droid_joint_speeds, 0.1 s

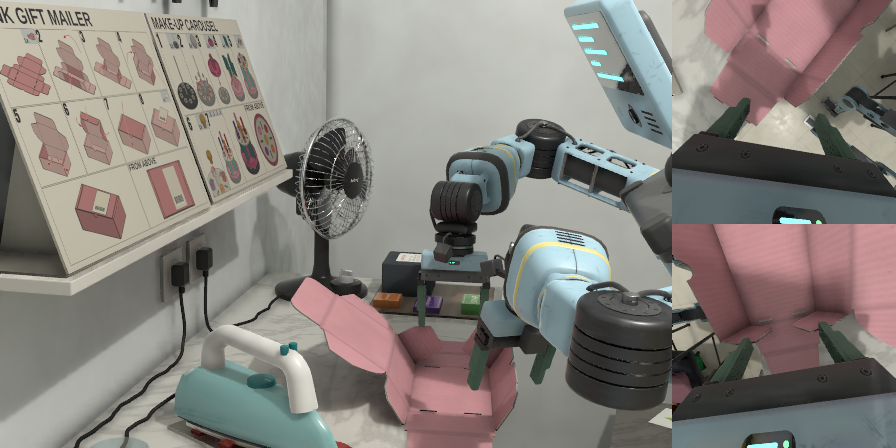R joints 145 32 -111 107 106 -73 -25, 497 -122 86, 0 7 -100, 100 7 0, 92. L joints 125 58 -85 140 85 -75 24, 398 156 96, 20 -29 -94, -86 -51 -3, 90. Torso joints 280. Base. Camera 388 1389 558, 20 -96 -20, -98 -21 1

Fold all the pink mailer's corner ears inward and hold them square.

[0.15, -0.16, -0.21, -0.01, 0.07, 0.18, 0.07, 0.53, -0.10, 0.02, -0.07, 0.00, -0.15, 0.07, -0.02, 0.18, -0.017, 0.000, 0.000, 0.00]
